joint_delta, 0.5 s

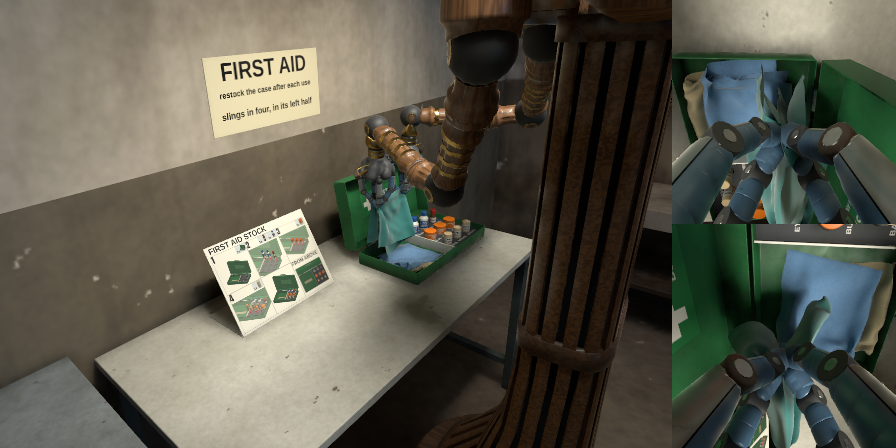R joints 79 56 -99 108 55 -86 -100, 588 -393 1080, 8 7 -99, -65 76 0, 0, tips 0 -6 180, 11 2 182, 0 13 178, -16 0 178. L joints -59 32 28 80 -13 -103 -108, 602 -221 1079, 7 -8 -99, 76 65 0, 0, tips 0 8 179, 12 -4 179, 1 -12 177, -14 1 177. Torso joints 649. Base. Camera -231 1122 1678, 56 -73 -40, -81 -59 -5

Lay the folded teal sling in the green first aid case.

R496508513463507506483500t500526482i461498470m500468478r532499478 L508547499418484537492499t500476483i465503474m500530479r530500480 T501 B500500500
